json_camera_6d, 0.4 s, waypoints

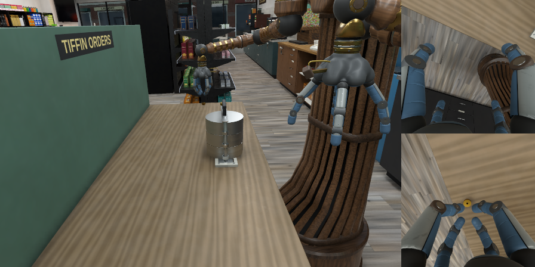R 19 -288 1886, 5 93 36, -88 21 -42, 32, tips 0 -26 179, 25 0 178, 0 26 179, -25 0 179. L 355 -28 709, 5 92 38, -91 -12 40, 195, tips 0 110 179, 110 0 179, 0 -110 179, -110 0 179. Base. Camera 537, -5 -93 -38
{"right": {"position": [0.019, -0.288, 1.886], "rotation": [0.472, 0.300, -0.829, -0.880, 0.213, -0.424], "gripper": 0.032, "thumb": [0.000, -0.026, 0.179], "index": [0.025, 0.000, 0.178], "middle": [0.000, 0.026, 0.179], "ring": [-0.025, 0.000, 0.179]}, "left": {"position": [0.355, -0.028, 0.709], "rotation": [-0.411, 0.363, -0.836, -0.910, -0.115, 0.397], "gripper": 0.195, "thumb": [0.000, 0.110, 0.179], "index": [0.110, 0.000, 0.179], "middle": [0.000, -0.110, 0.179], "ring": [-0.110, 0.000, 0.179]}, "base": [0.000, 0.000, 0.000]}

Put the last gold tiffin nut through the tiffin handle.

{"right": {"position": [0.017, -0.289, 1.890], "rotation": [0.472, 0.310, -0.825, -0.880, 0.216, -0.423], "gripper": 0.032, "thumb": [0.000, -0.025, 0.179], "index": [0.025, 0.001, 0.178], "middle": [0.000, 0.026, 0.178], "ring": [-0.025, 0.000, 0.179]}, "left": {"position": [0.355, -0.028, 0.709], "rotation": [-0.411, 0.364, -0.836, -0.910, -0.115, 0.397], "gripper": 0.195, "thumb": [0.000, 0.110, 0.179], "index": [0.110, 0.000, 0.179], "middle": [0.000, -0.110, 0.179], "ring": [-0.110, 0.000, 0.179]}, "base": [0.000, 0.000, 0.000]}
